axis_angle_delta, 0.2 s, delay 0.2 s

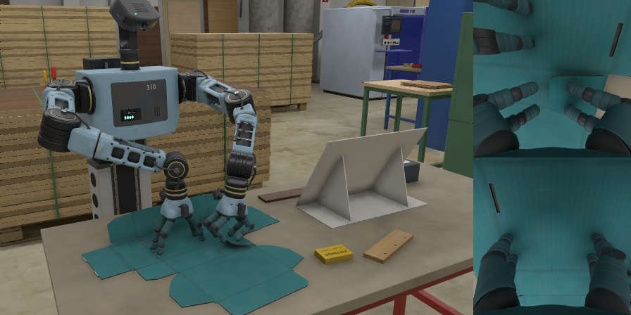R 476 -81 814, 0 0 -100, 1 100 0, 112, tips 19 -66 131, 19 66 131, -19 66 131, -19 -66 131. L 565 19 817, -1 -21 -98, 2 98 -21, 34, tips 19 25 110, 19 -25 110, -19 -25 109, -19 25 109. Base. Camera 1470 -635 1388, -76 58 -28, 61 79 0

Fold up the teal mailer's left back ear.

right position: -0.2 -0.1 -1.5; rotation: 0.50 0.48 0.72 0.4; gripper: 10.1; thumb: 0.0 0.6 0.2; index: 0.0 -0.6 0.2; middle: 0.0 -0.5 0.3; ring: 0.0 0.8 0.3
left position: 0.2 2.0 1.9; rotation: -1.00 -0.10 0.01 3.5; gripper: 3.3; thumb: 0.0 0.0 0.0; index: 0.0 0.0 0.0; middle: 0.0 0.0 0.0; ring: 0.0 0.0 0.0
base: 0.0 0.0 0.0
